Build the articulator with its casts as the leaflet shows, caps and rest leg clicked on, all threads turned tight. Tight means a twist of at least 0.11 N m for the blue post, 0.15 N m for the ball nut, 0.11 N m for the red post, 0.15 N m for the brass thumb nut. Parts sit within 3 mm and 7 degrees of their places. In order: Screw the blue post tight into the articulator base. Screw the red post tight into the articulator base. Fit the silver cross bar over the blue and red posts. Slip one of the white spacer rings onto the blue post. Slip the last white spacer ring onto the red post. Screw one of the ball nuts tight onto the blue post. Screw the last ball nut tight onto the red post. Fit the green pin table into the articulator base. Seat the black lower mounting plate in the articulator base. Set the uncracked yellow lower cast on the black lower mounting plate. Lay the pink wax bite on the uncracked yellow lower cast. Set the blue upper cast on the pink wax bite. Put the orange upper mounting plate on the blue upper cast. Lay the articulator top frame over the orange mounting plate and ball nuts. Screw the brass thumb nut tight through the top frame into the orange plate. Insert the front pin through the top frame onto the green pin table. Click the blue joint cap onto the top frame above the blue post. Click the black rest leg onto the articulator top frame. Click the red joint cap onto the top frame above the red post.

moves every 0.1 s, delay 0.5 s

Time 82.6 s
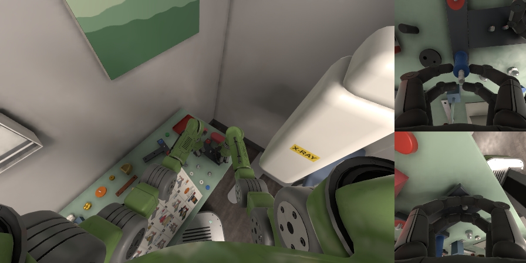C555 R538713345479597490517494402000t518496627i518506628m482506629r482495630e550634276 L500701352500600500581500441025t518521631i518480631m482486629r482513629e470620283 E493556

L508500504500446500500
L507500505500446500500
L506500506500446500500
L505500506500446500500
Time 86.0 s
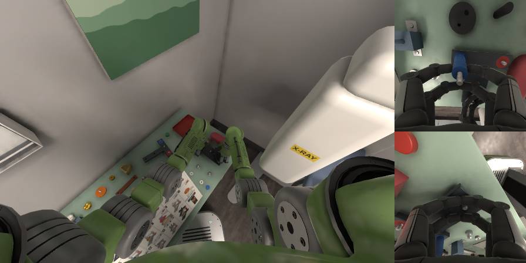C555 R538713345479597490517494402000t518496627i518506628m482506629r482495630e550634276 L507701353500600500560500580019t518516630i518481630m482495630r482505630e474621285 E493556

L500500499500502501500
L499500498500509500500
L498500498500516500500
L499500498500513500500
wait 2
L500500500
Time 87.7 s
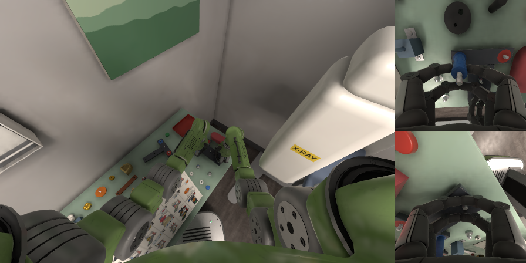C555 R538713345479597490517494402000t518496627i518506628m482506629r482495630e550634276 L506701352500600500569500572021t518517631i518480631m482494631r482507631e473621284 E493556

L500500509500445500500t500504500i500496500m500487501r500512501
L498500508500445500500t500499500i500501500m500493500
L497500508500444500500i500504500r500503500
L496500507500444500500i500505500
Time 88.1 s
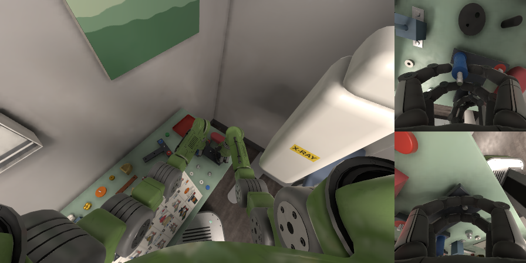C555 R538713345479597490517494402000t518496627i518506628m482506629r482495630e550634276 L507701354500600500523500597028t518520630i518476631m482490630r482510630e474621286 E493556

L494500506500444500500
L493499504500448500500
L495500502500467500500
L498500501500487500500
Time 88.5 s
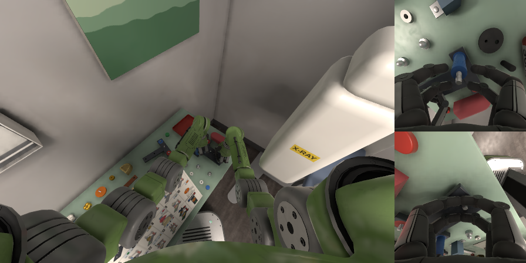C555 R538713345479597490517494402000t518496627i518506628m482506629r482495630e550634276 L506701357500600500446500584034t518523631i518474631m482478631r482522631e475619290 E493556

L500500500
hold
Lt500498500i500503500m500503500r500497500
L500500500501502500500t500496500i500505500m500505500r500495500
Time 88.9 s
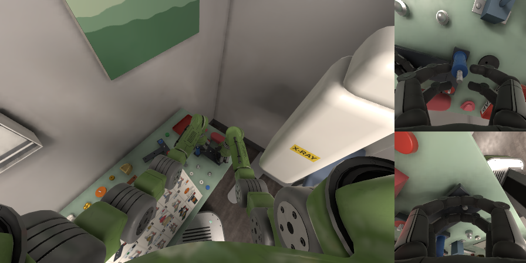C555 R538713345479597490517494402000t518496627i518506628m482506629r482495630e550634276 L504701359500600500405500531030t518523631i518477631m482478631r482523631e474619291 E493556

L500500500501504500500t500496500i500505500m500505500r500495500
L500500499500504500500t500496500i500501500m500505500r500495500
L500500500500504500500t500497500m500504500r500496500
L500500500500504500500t501500500i500500499
L501500499500508500500t500500499i500507497m500504498r500496498
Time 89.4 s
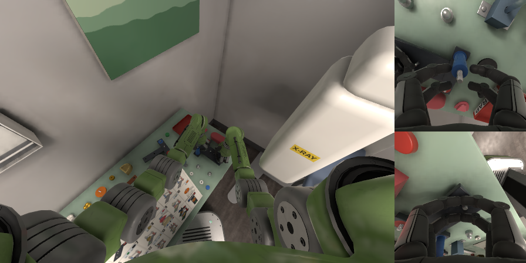C555 R538713345479597490517494402000t518496627i518506628m482506629r482495630e550634276 L504701359500600500404500529027t518522631i518479631m482479631r482521631e474619291 E493556

L503500497500524501500t500497497i500512495m500507496r500493496
L505500496500541501500t500497498i500509496m500505497r500495497
L505500495500551500500t500497498i500509496r500496498
L504500494499553500500t500496498i500510496m500502499r500497499
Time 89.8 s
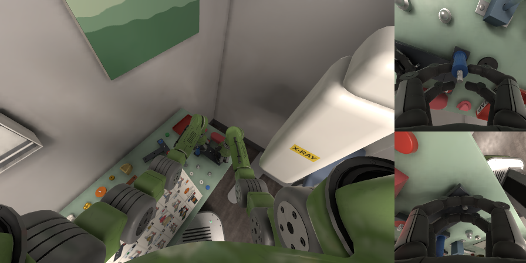C555 R537713345479597490517494402000t518496627i518506628m482506629r482495630e550634276 L504701359500600501406500535023t518518631i518479631m482484631r482516631e474619290 E493556

L502500493500553500500t500495497i500511495m500503498r500497498
L501500494500550500500i500512494m500504498r500496498
L501500496500532500500t500494497i500512494r500497498
L501500499500513500500t500491497i500515493m500506498r500494498
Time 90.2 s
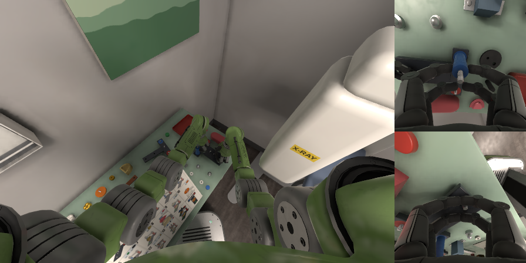C555 R537713345479597490517494402000t518496627i518506628m482506629r482495630e549634276 L506701358500600500428499570020t519518630i518481631m482490627r482510628e475620289 E493556

Li500515494
Lm500505499r500496499
Lt500494498i500510496m500503499r500498499
L502501501500498500500t500498499i500504498m500501499r500499499
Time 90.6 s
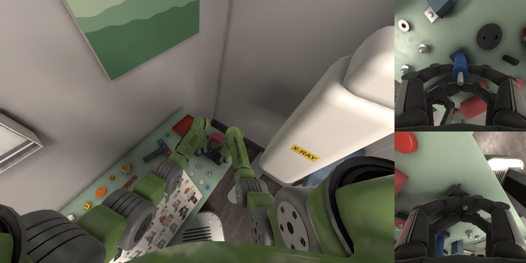C555 R538713345479597490517494402000t518496627i518506628m482506629r482495630e550634276 L507701355500600500491500600019t519518629i518482630m482493626r482507626e475621287 E493556

L503501502500496500500t500500499i500500499m500499499r500500499
L503501502499492500500t500502499i500499499m500498499r500501499
L502500502499490500500t500502500i500498500m500498500r500502500
L501500501500492500500t500502500i500498500m500497500r500503500
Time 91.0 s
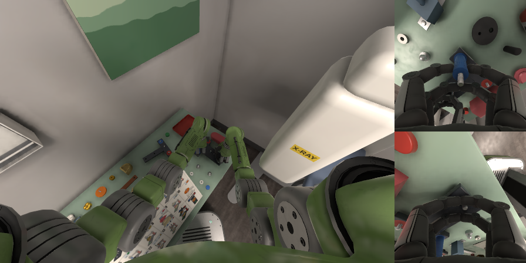C555 R538713345479597490517494402000t518496627i518506628m482506629r482495630e550634276 L507701355500600500497500600019t519517630i518483631m482494627r482506627e475621287 E493556

Lt500505500i500495500m500492501r500508501
Li500494500m500488503r500512503
Lt500502500i500497500m500489503r500511503
Lt500500501i500501500r500508503
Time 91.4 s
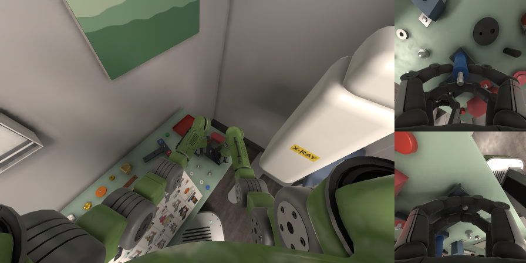C555 R538713345479597490517494402000t518496627i518506628m482506629r482495630e550634276 L508701356500600500487500599023t519519630i518480631m482492626r482508626e475619289 E493556

L500500500m500496502
L500500500500501500500t500491500i500505500m500503501r500496501
L500500501500502500500t500492500i500505500r500495500
L500500501500502500500i500505500m500505500r500495500
